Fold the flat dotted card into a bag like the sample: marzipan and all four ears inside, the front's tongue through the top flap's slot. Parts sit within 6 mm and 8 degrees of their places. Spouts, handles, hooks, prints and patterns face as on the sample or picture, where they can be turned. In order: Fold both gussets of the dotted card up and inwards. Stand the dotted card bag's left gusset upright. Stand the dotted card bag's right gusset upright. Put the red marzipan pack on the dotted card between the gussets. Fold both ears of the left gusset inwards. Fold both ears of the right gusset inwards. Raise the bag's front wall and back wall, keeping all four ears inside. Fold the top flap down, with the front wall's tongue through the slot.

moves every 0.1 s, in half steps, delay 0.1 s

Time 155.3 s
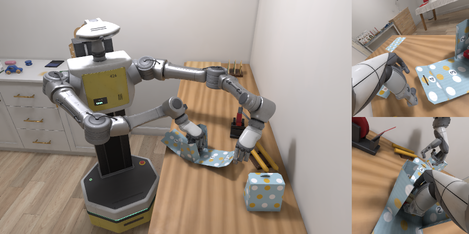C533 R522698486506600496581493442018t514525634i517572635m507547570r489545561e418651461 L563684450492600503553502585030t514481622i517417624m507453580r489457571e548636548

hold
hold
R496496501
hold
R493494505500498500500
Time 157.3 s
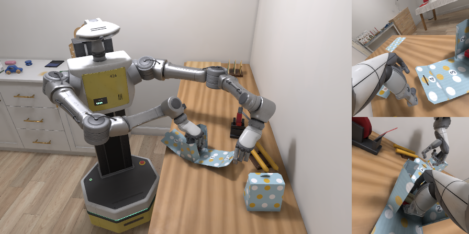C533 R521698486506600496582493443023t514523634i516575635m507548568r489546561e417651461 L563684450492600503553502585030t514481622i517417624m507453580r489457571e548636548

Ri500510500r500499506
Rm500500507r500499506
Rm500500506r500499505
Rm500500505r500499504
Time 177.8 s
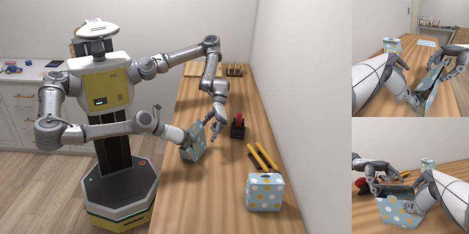C533 R512676473547574548578489439022t515526634i517579635m507549568r489547560e382639439 L533676485445579473457500590061t510502634i516396635m507453580r489457571e547616609

Rt497512498
Rt496512497i501488498
Rt496512497
Rt496512497
Rt495512497
Rt495512497
Rt495512497
Rt495512497 L500496506
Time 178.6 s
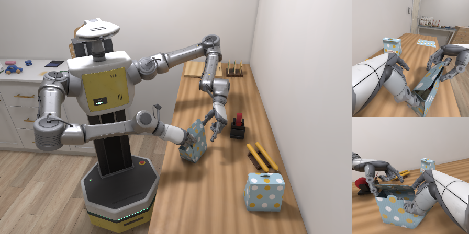C533 R512676473547574548579489439021t515526634i517579635m507549568r489547560e382639439 L533676485445579473457500590061t510502634i516396635m507453580r489457571e547616609

Rt495512497 L504490511499502498500t500499500i500502500
Rt495512497i502488498 L506480511501510491500t500497501i500505501
Rt495512497 L506470504502520482500t500492501i500509501m500500498r500500498
Rt494512497 L503466497502528478500t500498500i500502500m500501500r500500501
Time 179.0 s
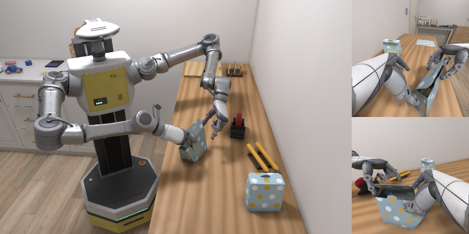C533 R512676473547574548579489439022t515526634i518578635m507549568r489547560e382639439 L534674487447581476461502592058t510500634i516400636m507453580r489457571e547614610

Rt495512497 L500468494502530478500t500499499i500500499m500500501r500500501
Rt495512497 L499470492502530476500t500499499i500500499m500500501r500500501
Rt495512497 L501470491502528476500t500497500i500502500e509502471
Rt495512497 L498470490502528478500t500499500i500502500
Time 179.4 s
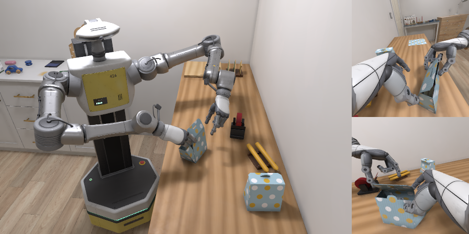C533 R512676473547574548578490439021t515526634i518578635m507549568r489547560e382639439 L536668486458590488483506598052t511497634i516403635m507453580r489457572e548615606

Rt495512497 L497470491501530478500t500495500i500507500m500500499r500500499
Rt495512497 L493478492501528480500t500499500i500503499m499500500r500500499
Rt495512497 L489484493501526485500t500497499i500504496m499500500r500500501
Rt495512497 L483490494501524491500t501496497i500502496m500500501r500500501
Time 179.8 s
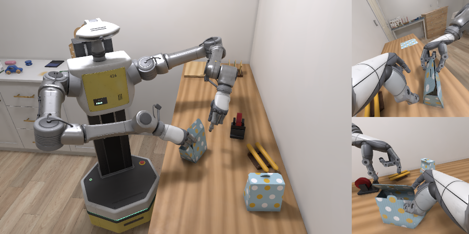C533 R512676473547574548578490439021t515526634i518578635m507549568r489547560e382639439 L536663485471596496505505600047t511494634i516408634m506453580r489457571e549615600

Rt495512497 L478494491500522496500t501495496i500503496m501500500
Rt495512497 L476498492501522497500t501496495i500503496
Rt495512497 L476500492501522497500t501496495i500503496
Rt495512497 L476500492501522497500t501496495i500503496
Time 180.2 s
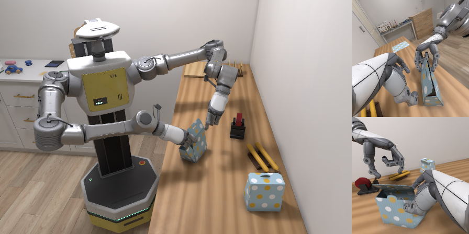C533 R512676473547574548578489439021t515526634i518578635m507549568r489547560e382639439 L532662483474597502522504597038t513487629i516413628m507453580r489457572e551617595

Rt495512497 L476498492501522497500t500497499i500502500r500500499
Rt495512497 L474498493501522497500t500495500i501506499m500500498r500500498
Rt495512497 L474500493502522499500t500499499i500503497m499500500r500500499
Rt495512497 L472504493502522499500t501498496i500503497m500500501r500500501
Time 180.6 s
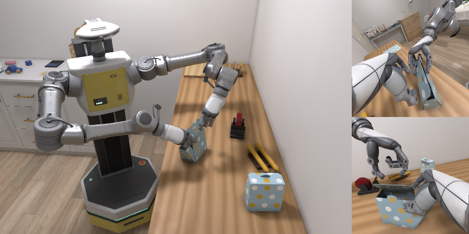C533 R512676473547574548578489439021t515526634i518578635m507549568r489547560e382639439 L526663481476597507540503591030t514482626i517419625m507453579r489457570e552620587

Rt495512497 L469506497501520497500t501498496i500501498m500500501r500500501
Rt495512497 L466512506497514492500
Rt495512497 L464518518493506486500t500498499i500501500
Rt495512497 L465520521486500480500t500500501i500501500
